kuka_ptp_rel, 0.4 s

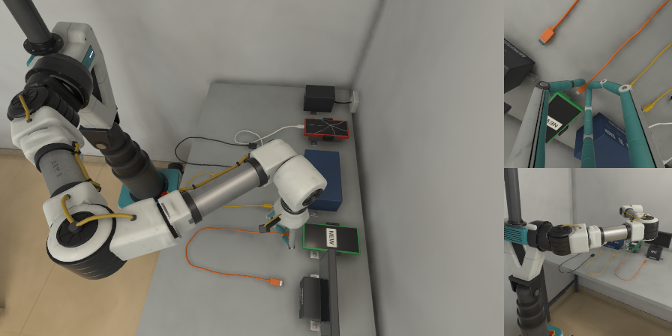R joints 106 59 -101 92 96 -88 -63, 625 -415 49, -4 1 -100, -9 100 1, 7, tips 0 -13 199, 2 5 199, -9 6 198. Torso joints 252. Base. Camera 553 -658 781, -1 54 -84, 100 -3 -3

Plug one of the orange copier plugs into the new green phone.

PTP_REL {A1 -0.26, A2 -0.58, A3 0.16, A4 -1.06, A5 -0.03, A6 0.05, A7 -0.59}
GRIP(0.0)
